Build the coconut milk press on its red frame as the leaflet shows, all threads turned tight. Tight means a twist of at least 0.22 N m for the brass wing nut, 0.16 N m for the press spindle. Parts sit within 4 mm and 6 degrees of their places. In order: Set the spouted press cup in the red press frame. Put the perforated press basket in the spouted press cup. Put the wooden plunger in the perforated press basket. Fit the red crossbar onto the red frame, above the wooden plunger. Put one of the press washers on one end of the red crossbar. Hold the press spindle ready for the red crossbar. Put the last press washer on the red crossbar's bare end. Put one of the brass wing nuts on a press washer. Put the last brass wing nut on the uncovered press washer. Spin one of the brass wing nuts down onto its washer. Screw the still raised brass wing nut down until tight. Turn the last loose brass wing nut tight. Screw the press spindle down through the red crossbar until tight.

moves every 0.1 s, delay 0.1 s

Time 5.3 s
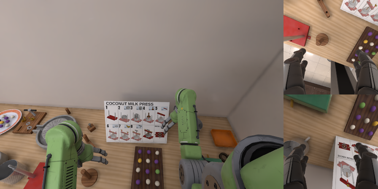C543 R553665353499600499403499474126t518426647i518574647m482574647r482426647e545621278 L440651297501600500596499529126t518574647i518426647m482426647r482574647e449616226

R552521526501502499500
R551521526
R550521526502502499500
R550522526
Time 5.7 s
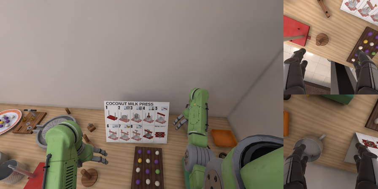C543 R576675365499600499403499476126t518426647i518574647m482574647r482426647e553623291 L440651297501600500596499529126t518574647i518426647m482426647r482574647e449616226

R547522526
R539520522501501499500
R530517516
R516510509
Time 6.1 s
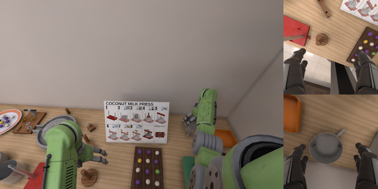C543 R594684375499600499402499478126t518426647i518574647m482574647r482426647e563621303 L440651297501600500596499529126t518574647i518426647m482426647r482574647e449616225

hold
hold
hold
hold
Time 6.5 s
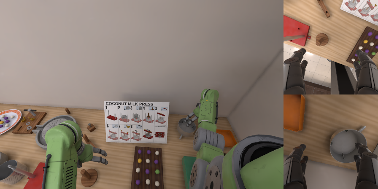C543 R597686377500600500402499478126t518426647i518574647m482574647r482426647e566620306 L440651297501600500596499529126t518574647i518426647m482426647r482574647e449616225

hold
R492493498500502500500
R484486496500505500500
R476486494500508500500
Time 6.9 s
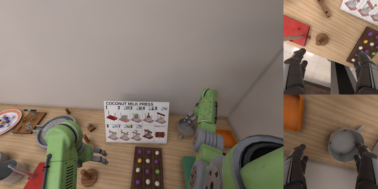C543 R595684376500600500402500480126t518426647i518574647m482574647r482426647e565620305 L440651297501600500596499530126t518574647i518426647m482426647r482574647e448616225

R471491494500510500500
R474501494500508500500
R480509496500506500500
R489508498
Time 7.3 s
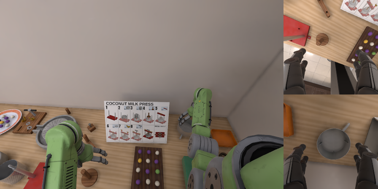C543 R584683374500600500400500493126t518426647i518574647m482574647r482426647e560623302 L440651297501600500596499529126t518574647i518426647m482426647r482574647e449616226

hold
hold
hold
hold
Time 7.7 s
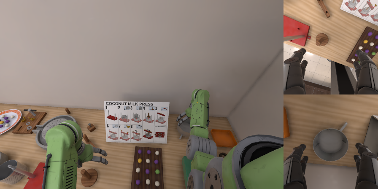C543 R582684374500600500400500494126t518426647i518574647m482574647r482426647e558624301 L440651297501600500596499529126t518574647i518426647m482426647r482574647e449616225

hold
R499498498
R498498498
hold
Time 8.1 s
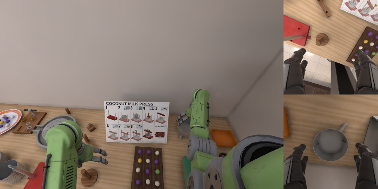C543 R582684374500600500400500494126t518426647i518574647m482574647r482426647e558624301 L440651297501600500596499529126t518574647i518426647m482426647r482574647e449616226

hold
hold
R500509499
R501520499
R501525499
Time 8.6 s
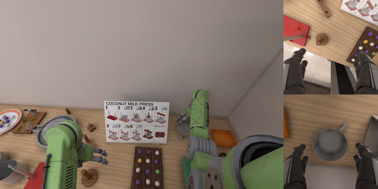C543 R582686374500600500400500494126t518426647i518574647m482574647r482426647e558625301 L440651297501600500596499529126t518574647i518426647m482426647r482574647e449616226

R501525499
R500522499
R499516499
R499508498
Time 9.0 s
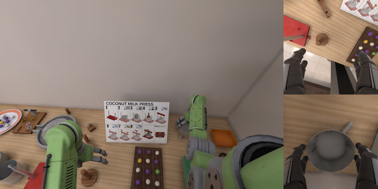C543 R583697374500600500400500494126t518426647i518574647m482574647r482426647e558627301 L440651297501600500596499529126t518574647i518426647m482426647r482574647e449616225

hold
hold
Rt500503500i500497500m500497500r500503500
Rt500508500i500492500m500492500r500508500
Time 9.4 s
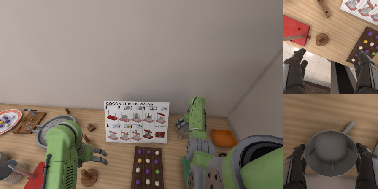C543 R583699374500600500400500494126t518426647i518574647m482574647r482426647e558628301 L440651297501600500596499529126t518574647i518426647m482426647r482574647e449616226

Rt500512500i500488500m500488500r500512500
Rt500511500i500489500m500489500r500511500
Ri500501500m500501500r500499500
Rt500502502i500490503m500490503r500510503
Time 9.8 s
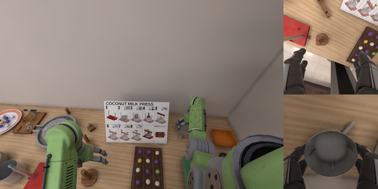C543 R583699374500600500400500494114t518436646i518565646m482566646r482434646e558628301 L440651297501600500596499529126t518574647i518426647m482426647r482574647e449616225

Rt500509503i500478504m500478504r500522504
R499499499t500515503i500468503m500468503r500530503
Rt500517503i500471503m500471503r500529503
hold
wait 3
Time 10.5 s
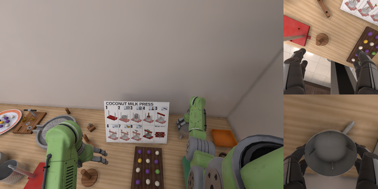C543 R583699374500600500400500494112t519436647i518564647m482564647r482435647e558628301 L440651297501600500596499529126t518574647i518426647m482426647r482574647e449616226

R500500499
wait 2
R500490499 L487505507500498500500
R499477499 L473509517500495500500
R499458503501499499500 L461507524500492500500
R498444505500497499500 L451501528500490500500
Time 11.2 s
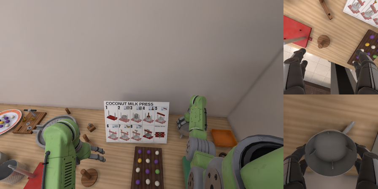C543 R582695374500600500400500494112t519436648i518564647m482564647r482435647e558627301 L434653301501600500594499533126t518574647i518426647m482426647r482574647e448617230

R497435507500497500500 L445493526501487500500
R495432508500497500500 L443486521501485501500
R491432509500497500500 L443482513501483501500
R488433509499497500500 L442479506501482501500
